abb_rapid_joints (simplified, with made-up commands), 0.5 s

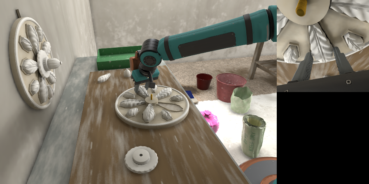R joints 18 6 102 -22 55 54, 715 -292 50, 20 -39 -90, 89 46 0, 45. Camera 700 495 488, 3 -86 -50, -100 -2 -4
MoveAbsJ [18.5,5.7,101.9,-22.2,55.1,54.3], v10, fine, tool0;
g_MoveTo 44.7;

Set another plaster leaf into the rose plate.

MoveAbsJ [18.4,5.7,102.3,-22.7,54.5,54.8], v10, fine, tool0;
g_MoveTo 59.5;
